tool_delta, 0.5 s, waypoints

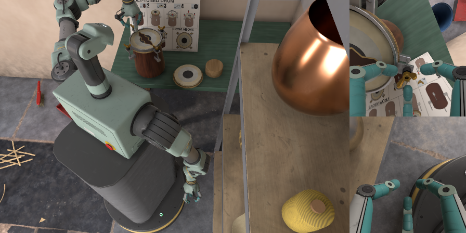R 36 1506 352, 2 91 -42, -94 15 30, 36, tips 0 -26 146, 22 13 147, -22 13 147. L -259 848 1107, 0 100 -1, -99 0 13, 43, tips 0 33 133, 25 -14 133, -24 -14 133. Base. Camera 1839, -4 85 53, 100 4 0

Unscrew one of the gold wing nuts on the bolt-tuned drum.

R500500500500500500501t500500501i501500500m500500500 L500500500499500648501t500497500i501499500m498499500 B500500500
